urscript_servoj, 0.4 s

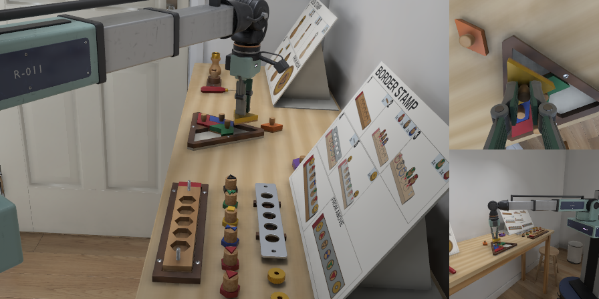R joints -4 91 163 163 0 -91 79, 834 57 74, 0 0 -100, -96 -27 0, 13. Torso joints 644. Base. Camera -107 -670 502, 70 58 -42, 65 -75 5
servoj([-0.0737, 1.5799, 0.163, 0.163, -0.0030, -1.5800, 1.3755])
rq_move(220)
set_torso([0.644])
set_base([0.000, 0.000, 0.0000])

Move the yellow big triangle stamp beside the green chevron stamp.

servoj([-0.0701, 1.5654, 0.162, 0.162, -0.0026, -1.5647, 1.3996])
rq_move(255)
set_base([0.000, 0.000, -0.0001])
